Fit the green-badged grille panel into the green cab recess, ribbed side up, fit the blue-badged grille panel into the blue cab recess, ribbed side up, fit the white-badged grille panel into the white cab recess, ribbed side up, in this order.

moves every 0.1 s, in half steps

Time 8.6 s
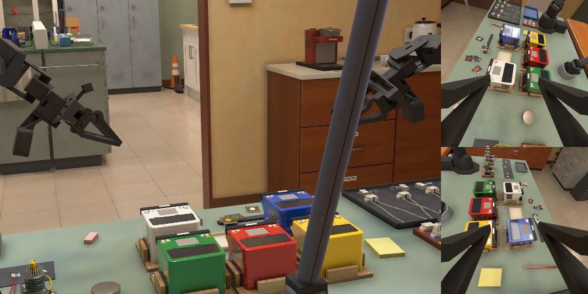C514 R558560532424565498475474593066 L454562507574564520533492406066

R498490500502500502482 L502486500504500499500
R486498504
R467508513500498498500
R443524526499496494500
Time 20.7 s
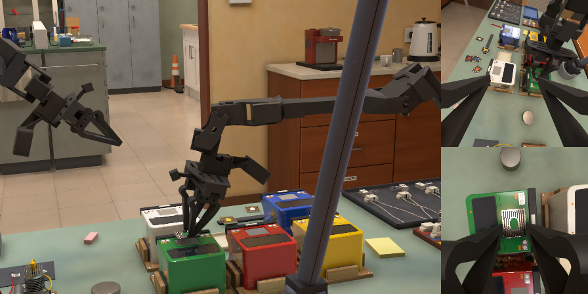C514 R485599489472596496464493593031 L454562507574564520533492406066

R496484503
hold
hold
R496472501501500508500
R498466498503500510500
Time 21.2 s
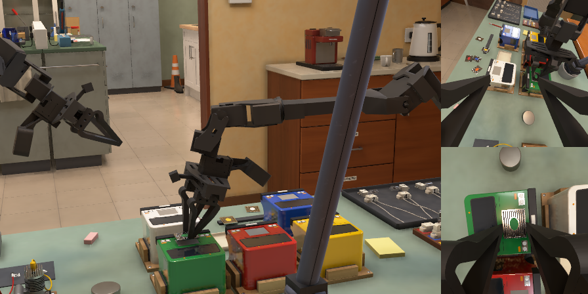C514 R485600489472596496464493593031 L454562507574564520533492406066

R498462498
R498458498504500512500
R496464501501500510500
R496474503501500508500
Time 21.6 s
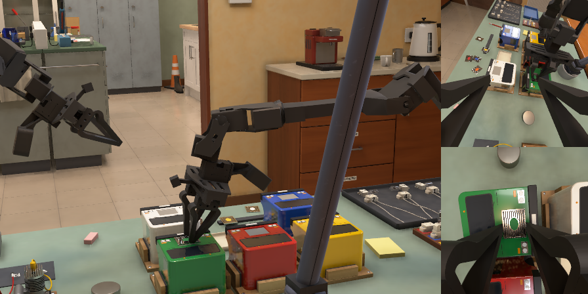C514 R485602489472596498464491593031 L454562507574564520533492406066

R496474503
hold
hold
R498484502501500504509
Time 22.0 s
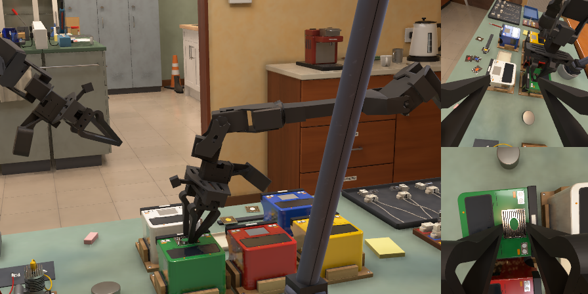C514 R485602489471596498464491593031 L454562507574564520533492406066

R498492502498500502500
R498494502498500500500
R498490500498500502500
R495458497499500506500
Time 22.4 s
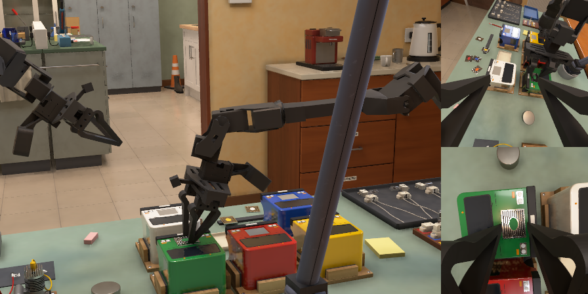C514 R485602489471596498464491593035 L454562507574564520533492406066

R495426493499500510500
R493418493500500512500
R493418495
hold
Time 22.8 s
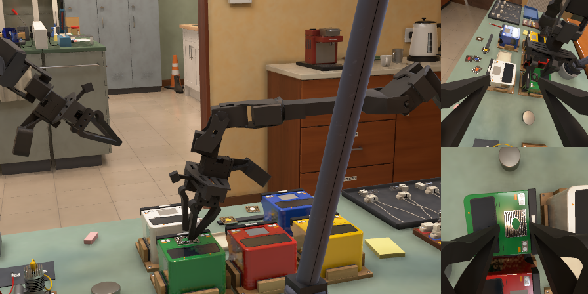C514 R485600489471596498464491593040 L454562507574564520533492406066

hold
hold
hold
R489462495499500508466
R487486496501500504500
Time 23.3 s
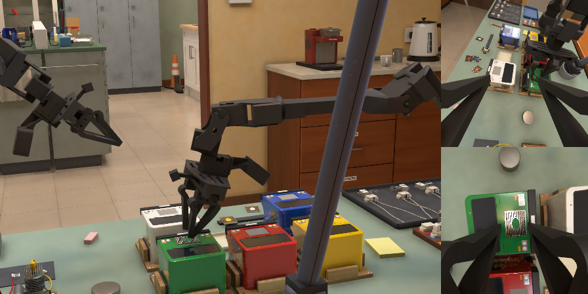C514 R485599489471596498464491593031 L454562507574564520533492406066

R487494496
hold
R496504501
R497504505500500502500
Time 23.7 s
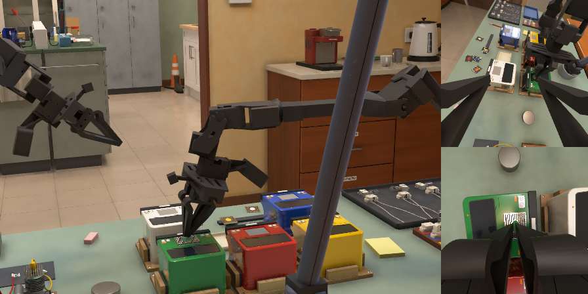C514 R484601489471596498464491593003 L454562507574564520533492406066

R499508504
hold
R498480498499500506500
R501456492499500510500
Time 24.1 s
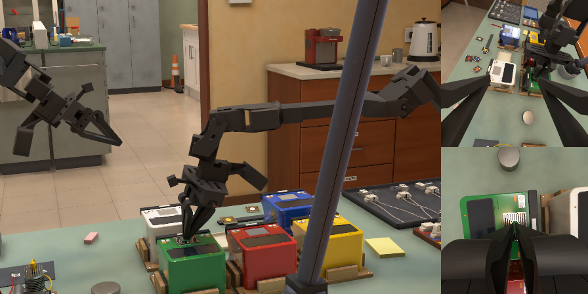C514 R484602489471596498464491593003 L454562507574564520533492406066

R504452487
R506452485499500510500
R506452487499500510500
R507452491
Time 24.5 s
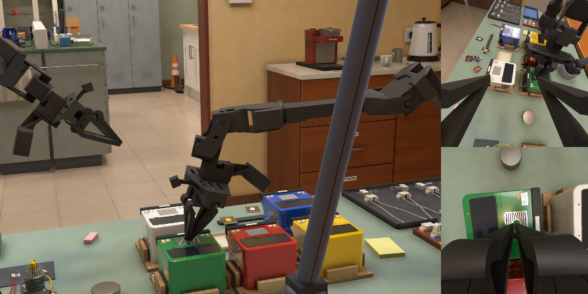C514 R485602488471596498464491593003 L454562507574564520533492406066

R505452495
R506450499
R502440502
R498428502
